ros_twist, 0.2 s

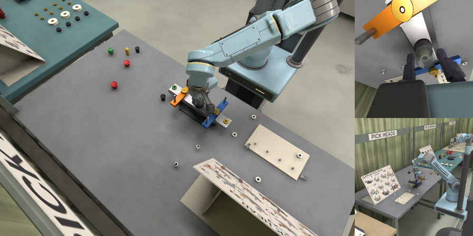R 540 -10 99, 0 -1 -100, -97 25 0, 43. Base. Camera 951 228 775, -40 -31 -86, -63 78 1

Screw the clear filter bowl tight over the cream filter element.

twist: {linear: {x: -0.002, y: 0.041, z: -0.003}, angular: {x: -0.01, y: -0.01, z: 2.06}}
gripper: {position: 0.043}
cmd_vel: {linear: {x: 0.000, y: 0.000}, angular: {z: 0.00}}
